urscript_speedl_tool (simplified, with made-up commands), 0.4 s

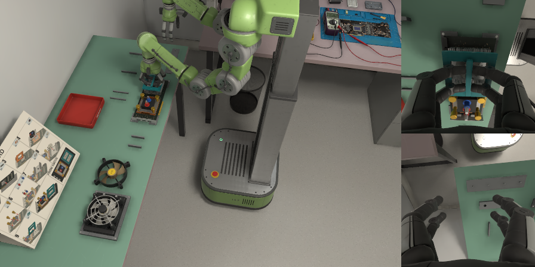R -153 1179 1482, 0 100 0, -24 0 -97, 92, tips 19 -54 147, 18 54 147, -18 54 147, -18 -54 146. L -230 1242 1179, 0 100 0, 99 1 -16, 4, tips 18 11 130, 18 -9 129, -18 -9 130, -18 10 130. Base. Camera 1295, 0 82 58, 100 0 0

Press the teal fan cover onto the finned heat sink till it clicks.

right: speedl(in_tool([-0.001, -0.001, 0.001, 0.00, 0.00, 0.00]), a=5)
right: rq_move(68)
right: set_thumb([0.000, 0.000, 0.000])
right: set_index([0.000, 0.000, 0.000])
right: set_middle([0.000, 0.000, 0.000])
right: set_ring([0.000, 0.000, 0.000])
left: speedl(in_tool([0.010, 0.000, 0.016, 0.00, 0.00, -0.01]), a=5)
left: rq_move(255)
left: set_thumb([0.000, 0.000, 0.000])
left: set_index([0.000, 0.000, 0.000])
left: set_middle([0.000, 0.000, 0.000])
left: set_ring([0.000, 0.000, 0.000])
set_base([0.000, 0.000, 0.000])
